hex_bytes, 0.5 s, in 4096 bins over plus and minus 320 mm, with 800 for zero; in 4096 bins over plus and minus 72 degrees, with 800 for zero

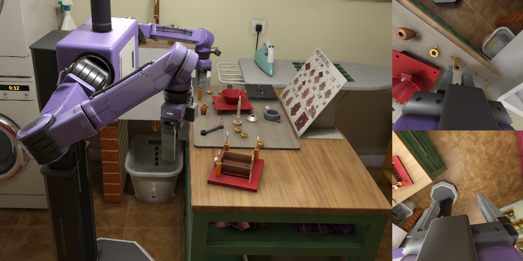R -23 542 918, 0 100 0, -31 0 -95, 94. L 55 759 1838, 0 100 0, -45 0 89, 24. Base. Camera 851, 2 48 88, 100 -4 0

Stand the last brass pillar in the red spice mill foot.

8008008008008008000008097FD8DB800800800A99800800800
